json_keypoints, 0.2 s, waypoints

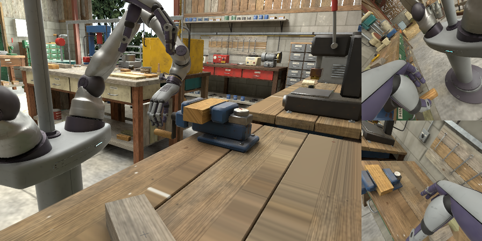R 446 -128 1149, 0 0 -100, 99 13 0, 106, tips 16 -12 136, 28 115 137, 5 116 138, -18 116 134. L 352 184 869, -1 0 -100, 27 96 0, 43, tips 17 -22 137, 25 -81 138, 6 -82 138, -15 -83 134. Camera 730 -726 1154, -29 92 -27, 95 31 3
{"right": {"points": [445.7, -128.2, 1268.6, 383.4, -136.3, 1148.5, 507.9, -119.9, 1148.6], "thumb": [16.4, -12.1, 135.7], "index": [28.4, 114.7, 137.3], "middle": [5.5, 115.7, 137.9], "ring": [-17.6, 115.8, 133.9]}, "left": {"points": [352.4, 184.3, 989.2, 360.2, 214.5, 869.1, 343.3, 153.7, 869.3], "thumb": [16.7, -21.9, 137.0], "index": [25.2, -81.2, 138.0], "middle": [5.5, -81.7, 138.2], "ring": [-14.6, -82.7, 134.0]}}

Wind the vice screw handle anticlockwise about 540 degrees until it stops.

{"left": {"points": [352.7, 185.2, 980.2, 360.5, 215.6, 860.1, 343.7, 154.6, 860.3], "thumb": [16.8, -21.5, 137.0], "index": [24.8, -81.4, 138.6], "middle": [5.5, -81.9, 138.2], "ring": [-15.0, -82.5, 134.0]}}
